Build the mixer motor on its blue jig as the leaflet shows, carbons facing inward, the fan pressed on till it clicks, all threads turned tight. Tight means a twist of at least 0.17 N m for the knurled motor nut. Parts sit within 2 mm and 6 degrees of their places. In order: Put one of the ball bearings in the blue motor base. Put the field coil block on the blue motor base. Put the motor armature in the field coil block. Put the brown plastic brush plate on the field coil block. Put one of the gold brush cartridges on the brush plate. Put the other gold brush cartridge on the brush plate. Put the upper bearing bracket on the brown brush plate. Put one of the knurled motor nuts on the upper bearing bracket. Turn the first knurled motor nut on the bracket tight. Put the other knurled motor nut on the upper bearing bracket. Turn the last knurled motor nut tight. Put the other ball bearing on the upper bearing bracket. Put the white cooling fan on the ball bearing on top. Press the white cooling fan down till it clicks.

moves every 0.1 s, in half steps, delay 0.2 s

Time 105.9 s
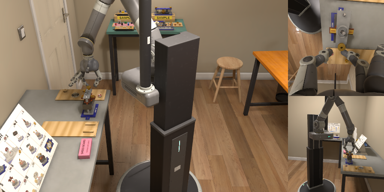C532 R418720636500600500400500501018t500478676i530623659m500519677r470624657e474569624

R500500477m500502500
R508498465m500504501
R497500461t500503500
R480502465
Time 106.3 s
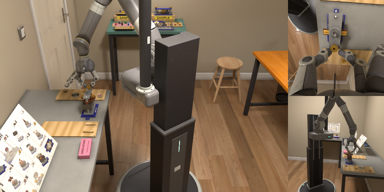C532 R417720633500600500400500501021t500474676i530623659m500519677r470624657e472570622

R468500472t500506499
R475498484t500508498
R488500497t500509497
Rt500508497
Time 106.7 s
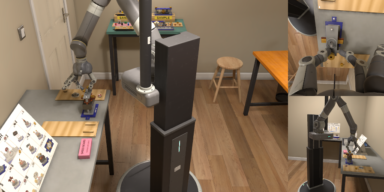C532 R413720626500600500400500501023t500474677i530623659m500520678r470624657e470570619

hold
hold
R536498507
R567498511t500504499
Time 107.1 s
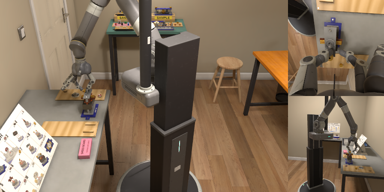C532 R412720626500600500400500502019t500478675i530623659m500520678r470624657e469571620

R546498517t500501500
R503500523t500498501
R491502533t500496502m500495499
R503502539t500496501m500494498
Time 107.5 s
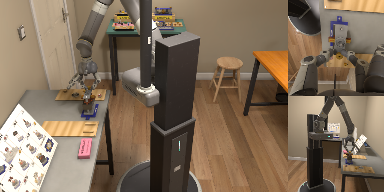C532 R419720629499600500400499501021t500481675i530623659m500525679r470625657e474568620

R523500535m500493499
R524500527m500491498
R484500512m500489497
R446500499m500489497
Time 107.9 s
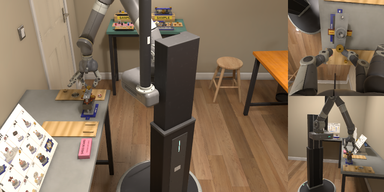C532 R422720636499600500400499501025t500478676i530623659m500526680r470624657e475568624

R462500487m500496498
R500500477m500502500
R509500467m500504501
R497502461t500504499
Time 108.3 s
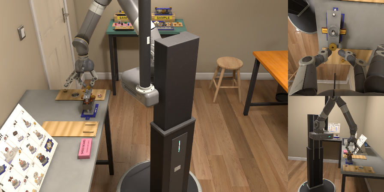C532 R416720635500600500400500501019t500474676i530623659m500517677r470625657e472570623

R480500465
R475498471t500507499
R514498486
R554500501t500509498
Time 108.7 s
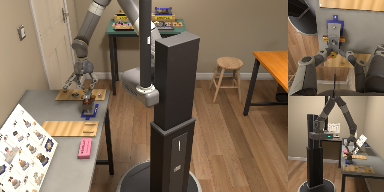C532 R414720627500600500400500501024t500472677i530623659m500520678r470625657e470570620

R540500515t500505499
R503500523t500499500
R491502533
R503500539m500495499
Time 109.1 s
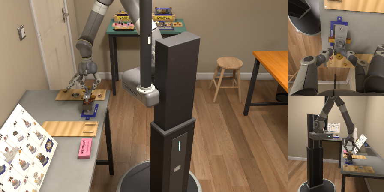C532 R420720628499600500400499501022t500480676i530623659m500525679r470625657e474568620

R521500537m500494499
R525500529m500491498
R486500514m500489497
R446500499m500489497
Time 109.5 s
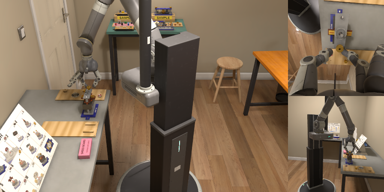C532 R422720636499600500400499501025t500478676i530623659m500526680r470625657e475568624

R460502485m500496499
R500502477m500502500
R509498467m500504501
R497498461t500503499
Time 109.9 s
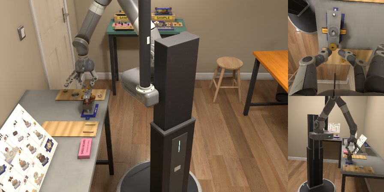C532 R416720635500600500400500501019t500475677i530623658m500517677r470625657e472570623

R479500463t500504499
R473500473t500506498
R513500487t500508498
R555500502t500509497
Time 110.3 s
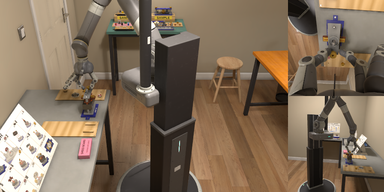C532 R414720627500600500400500501025t500472677i530623658m500520678r470625657e470570620

R542498515t500504499
R502498522t500499500
R488502533t500498501m500495499
R501502540m500494498
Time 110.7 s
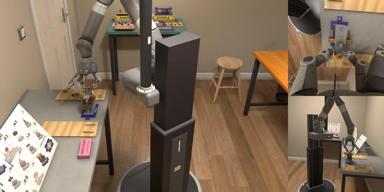C532 R419720629499600500400499501023t500479675i530623658m500525679r470625657e474568620

R523500535m500493498
R526498526m500491497
R484500512m500489497
R446500499m500489497
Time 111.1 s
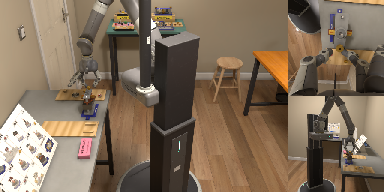C532 R422720636499600500400499501025t500478676i530623658m500526679r470625657e475568624

R460500488m500496499
R500500477m500502501
R508500465m500504501
R497502461
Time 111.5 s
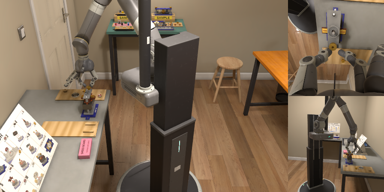C532 R416720635500600500400500501019t500475677i530623658m500517677r470625657e472570623

R479502463t500504499
R475500471t500506498
R514498486t500508497
R554498501t500509497
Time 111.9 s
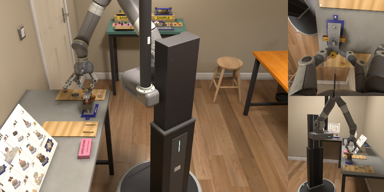C532 R414720627500600500400500501025t500472677i530623658m500520678r470625657e470570620

R540498515t500504499
R503500523t500500501
R489502534t500498501
R500500541m500495500
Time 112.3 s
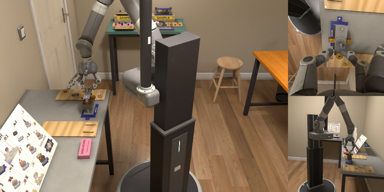C532 R420720628500600500400500501022t500479675i530623658m500524679r470625657e474568620

R521500537m500494499
R527500527m500491498
R500502516m500489497
R472502507m500490497
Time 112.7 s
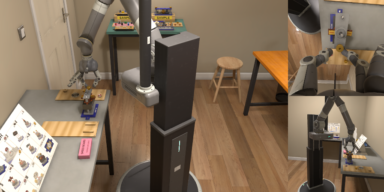C532 R422720636500600500400500501023t500478676i530623658m500523679r470625657e476568624

R471500502m500494498
Rm500501500
Rm500504501
hold
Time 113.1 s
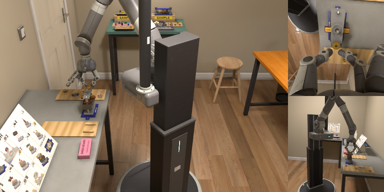C532 R418720637500600500400500501016t500478676i530623658m500517677r470625657e473570624

hold
R500500497500492500500t500496500m500505500
R499500493500482500500t500494500m500506500
R500502487500466500500
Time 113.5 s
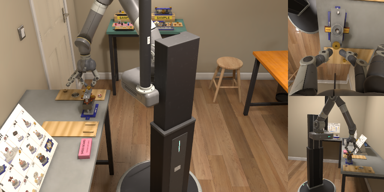C532 R418720637500600500400500499021t500477676i530623658m500521678r470625657e473570625

R499502483500454500500
R499502483500452500500
R499502483500456500500
R500502487500468500500
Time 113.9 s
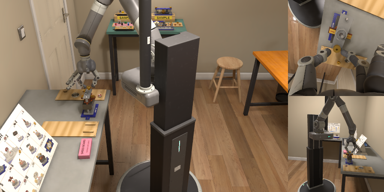C532 R418720633500600500405500468030t500472676i530623658m500526678r470625657e474570626

R499500493500482500500
hold
R500500500500498500500
hold
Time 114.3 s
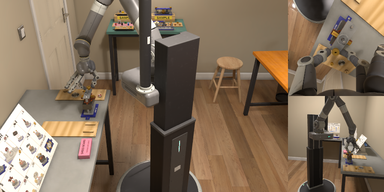C532 R418721631500600500412500453031t500472676i530623658m500526678r470625657e474570626

hold
Rt500504500i500502498m500496500
R502500499t500505500
Rm500496500
R500500500500504500500t500505500i500502498m500496500
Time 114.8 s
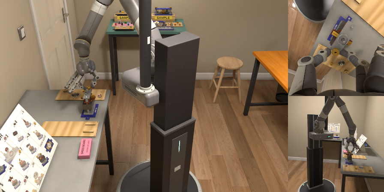C532 R418721631500600500412500452026t500474676i530623659m500523678r470625657e474570626

R500498500500516500500t500499500m500496500
R500498500500530500500t500499500m500495500
R500500500500536500500t500516494i500501499m500478491r500497502
R500500500500536500500t500533485i500497502m500457475r500494505
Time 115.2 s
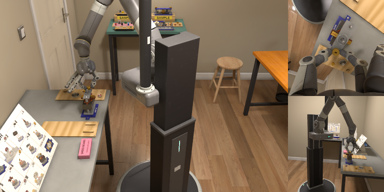C532 R418721631500600500406500467022t500475676i530622659m500520678r470624657e473570625

R501500502500536500500t500543475i500494505m500444458r500493506
R500500500500538500500i500492506r500492506
R500498500500538500500t500541476i500494504m500443458r500492506
R498498501500536500500i500496503r500492506
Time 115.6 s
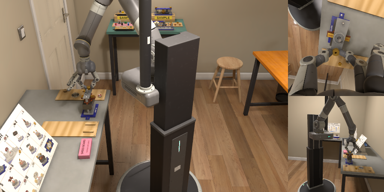C532 R418721631500600500400500495017t500479675i530612668m500519677r470616664e472570623

R498498501500536500500i500499500r500492505
R498498501500536500500i500501499r500492505
R498498501500538500500r500492505
R498498501500538500500i500495503r500492505
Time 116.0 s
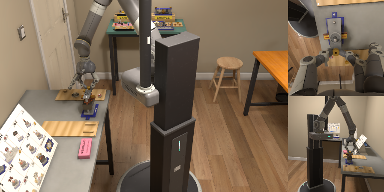C532 R418721631500600500402500519017t500479675i530607670m500519677r470607670e472569621

R498498501500538500500
R498498501500538500500
R498498501502536499500
R498498501502536499500
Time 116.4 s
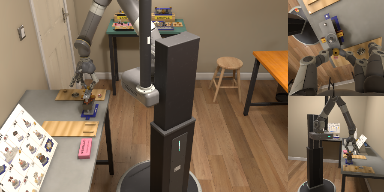C532 R418721631499600500412500547017t500479675i530603673m500519677r470600675e471569618

R498498501500538500500
R501498504499538498500
R505498506499528498500
R505498506500518500500
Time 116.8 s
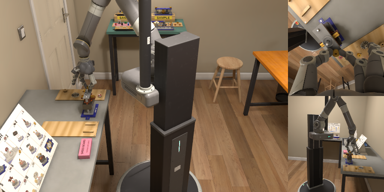C532 R417721631500600500428500569016t500479675i530603673m500518677r470599675e470569615

R505498506500514500500
R505498506500514500500
R504498505500516497500
R504498505500514497500
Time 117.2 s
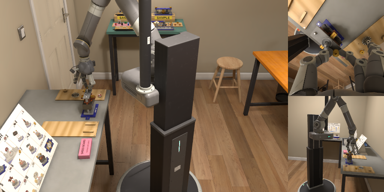C532 R417721631499600500436500577016t500479675i530603673m500518677r470599675e469569614

R504498505500508500500
hold
hold
R501500502500500500500
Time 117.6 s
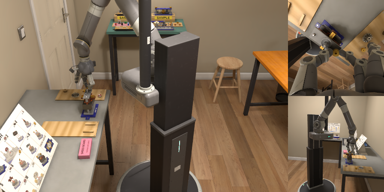C532 R417721631499600500440500580017t500479675i530603673m500518677r470599675e469569614

hold
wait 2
R500500500500500500500
hold
hold
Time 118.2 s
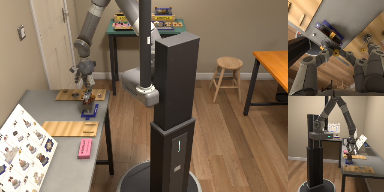C532 R417721631499600500440499580017t500479675i530603673m500519677r470599675e469569614

hold
Rt500539478i500498501m500445460
Rt500520492i500499500m500469486
Rt500499500i500501500m500499500
Rt500498500i500501499m500501500
Rt500498500m500502500
Rt500497500m500503500
Rt500494500i500508495m500506500r500508495
Rt500493500i500515491m500506500r500515491
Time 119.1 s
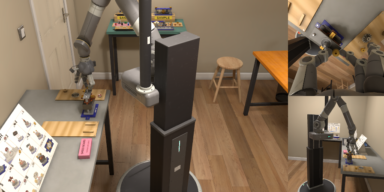C532 R417721631499600500440499580023t500475675i530602673m500522678r470599675e469569614

Rt500493500i500516489m500504500r500516490
Rt500494501i500513490r500513490
Ri500509493
Ri500506495r500505496
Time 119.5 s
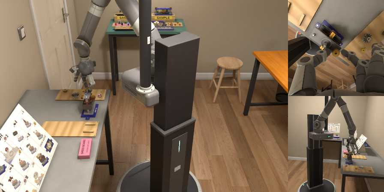C532 R417721631499600500440499580035t500469675i530616664m500527678r470614666e469569614

hold
Ri500502498r500506495
Rr500505496
Rm500499500r500505495
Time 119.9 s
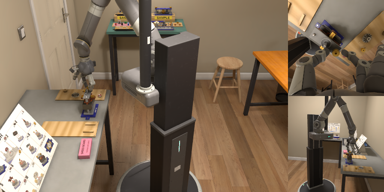C532 R417721631499600500440499580037t500467676i530624658m500527678r470619662e469569614

R501500502500494500500t500503500m500495499r500504496
R502500503499480498500t500512497i500495504m500482494r500499500
R502500503500462497500t500522493i500493506m500469487r500492506
R501500502500444500500t500524491i500493506m500468485
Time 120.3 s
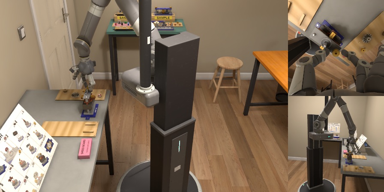C532 R417721631500600500434500576028t500470676i530624658m500521677r470623658e470569615

R502498499500444500500t500496502i500504497m500509503r500504497
R502498499500460500500t500495502m500511503
R502498499500478500500t500494502m500512503
Rm500506501
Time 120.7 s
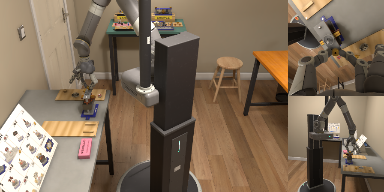C532 R418721631500600500411500546026t500474675i530623658m500523677r470622659e471569618

Rt500499500m500499500r500501499
hold
Rt500501500
Rm500498500
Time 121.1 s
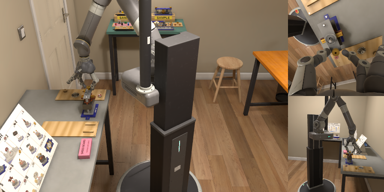C532 R418721631500600500410500543034t500471676i530625657m500528679r470624657e471569618

Rt500505500m500494500
hold
Rt500505500m500494500
Rt500505500m500494500
Rt500501500m500498499
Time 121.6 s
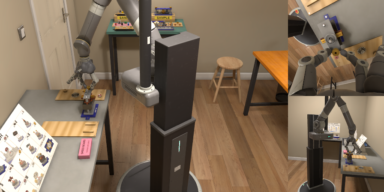C532 R418721631500600500410500543024t500475676i530625657m500522679r470624657e471569618

Rt500517493i500498502m500473487r500496503
Rt500532483i500494505m500452470r500493506
Rt500541475i500491508m500442456r500492506
Rt500540477i500492507m500443458r500492506
R500498503i500492506r500492506
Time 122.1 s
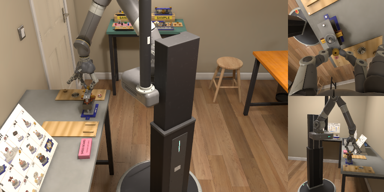C532 R417721631500600500410500543018t500478675i530621660m500518677r470620661e471569618

R501498504500510500500i500492506r500492505
R501498504500526500500r500492505
R501498504500534500500i500498501r500492505
R501498504500536500500r500492505
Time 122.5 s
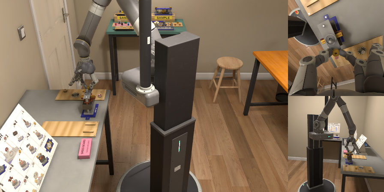C532 R417721631500600500412500548017t500478675i530609670m500518677r470610668e470569617

R502498506500538500500r500492504
R504498505499538498500i500497502r500491504
R502498503499528498500i500495503r500493503
hold
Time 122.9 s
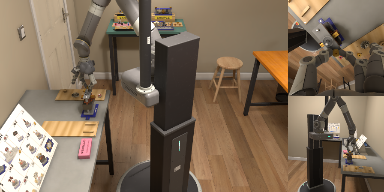C532 R417721631499600500429500570017t500478675i530608670m500518677r470600673e470569615

R501498502502504499500
hold
Ri500498501r500499501
Rt500538479m500445461
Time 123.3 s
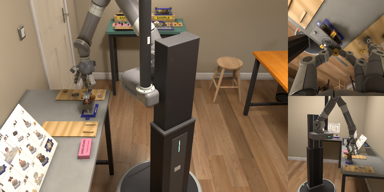C532 R417721631500600500435500576017t500478675i530603673m500518677r470595676e469569614

Rt500519492i500499500m500470486
Rt500499500i500501499m500499500r500500499
Rt500498500i500502499m500501500
Rt500498500m500502500r500501499
Rt500497500m500503500
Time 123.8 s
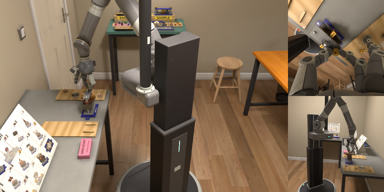C532 R418721631500600500435500576021t500476675i530602673m500520678r470594676e469569614

Rt500495500i500507496m500506500r500510496
Rt500494500i500513491m500506500r500518491
Rt500497500i500512491r500517490
Ri500511492r500518488
Ri500510492r500513490
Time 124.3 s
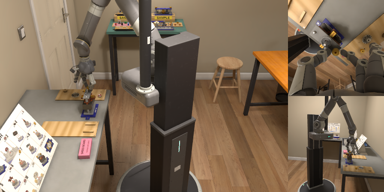C532 R418721631500600500435500576033t500470675i530614666m500526678r470610668e469569614

Ri500507494r500509493
Rr500505496
Ri500504496
Ri500503497
